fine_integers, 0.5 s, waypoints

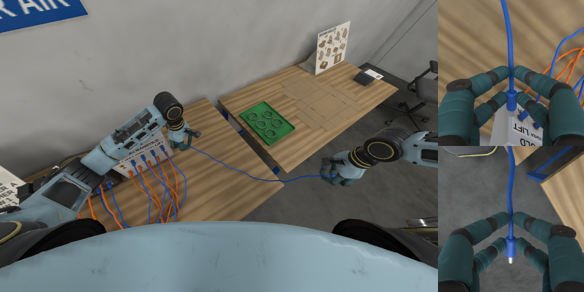R 300 -404 1057, 0 0 -100, 100 -5 0, 2, tips 19 -9 130, 19 9 129, -19 12 130, -19 -12 130. L 446 148 1038, 2 0 -100, -93 36 -2, 2, tips 19 9 130, 19 -9 129, -19 -11 130, -19 13 130. Base. Head 0 60. Camera 121 -2 1575, 51 0 -86, 0 -100 0
29993,-40415,105733,22694,21691,-57,193,1851,-905,12981,1857,908,12947,-1857,1168,13009,-1857,-1234,13023,44563,14840,103829,-17728,25794,-203,198,1882,934,12980,1857,-884,12950,-1857,-1130,13019,-1857,1295,13048,0,0,0,16,10387

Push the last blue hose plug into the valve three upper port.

31927,-35835,106319,21067,23316,3,23,1866,1018,11946,1857,-1914,11213,-1857,-1872,11161,-1857,1889,11173,37573,25318,106184,-19188,24798,-13,0,1878,-1042,11888,1857,1888,11163,-1857,1957,11119,-1857,-1859,11149,-43,0,-11,83,10339
